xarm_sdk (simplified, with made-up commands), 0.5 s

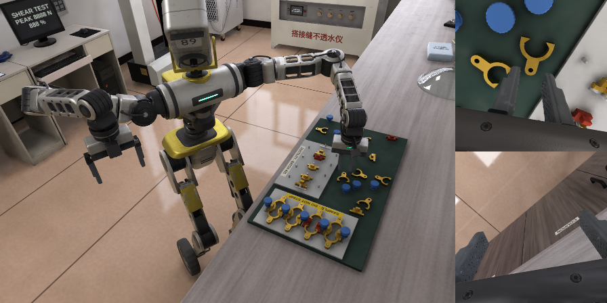R 292 -362 297, 0 0 -100, 0 100 0, 110. L 447 352 59, 0 0 -100, -75 -66 0, 27. Base. Camera 1043 -392 881, -70 34 -63, 49 87 -8
right.set_servo_cartesian([292.4, -361.8, 297.0, -179.9, 0.0, 179.9])
right.set_gripper_position(850)
left.set_servo_cartesian([447.4, 352.4, 59.3, 179.9, 0.1, -49.0])
left.set_gripper_position(209)
base.move(0.0, 0.0, 0.0)

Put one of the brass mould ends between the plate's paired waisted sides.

right.set_servo_cartesian([292.3, -361.9, 296.9, -179.9, 0.0, 179.9])
left.set_servo_cartesian([447.6, 352.4, 37.0, 179.9, 0.1, -49.0])
